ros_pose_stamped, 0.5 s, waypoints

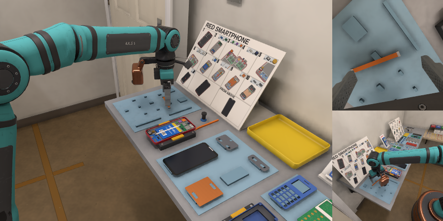R 773 88 50, -4 -6 -100, -58 -81 7, 106. Camera 195 -589 594, 53 63 -57, 76 -65 0
pose: {position: {x: 0.7731, y: 0.0884, z: 0.0505}, orientation: {x: 0.951, y: -0.307, z: -0.008, w: 0.035}}
gripper: {position: 0.1058}

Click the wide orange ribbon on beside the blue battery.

pose: {position: {x: 0.7874, y: 0.1066, z: 0.0396}, orientation: {x: 0.973, y: -0.229, z: -0.007, w: 0.040}}
